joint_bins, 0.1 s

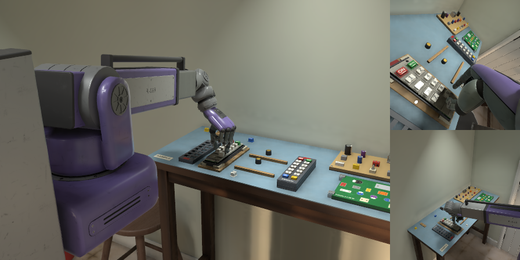R joints -13 80 129 -29 -89 102, 643 44 59, -7 11 -99, 5 -99 -11, 10, tips 15 27 122, 15 68 123, 6 36 87, -8 32 78, -18 32 70. Torso joints 681. Base. Camera -411 -571 559, 78 53 -34, 55 -83 -3

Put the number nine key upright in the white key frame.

130 127 118 124 142 110 26 128 128 128 128 128 128 128 128 128 128 128 128 128 128 128 128 128 128 128
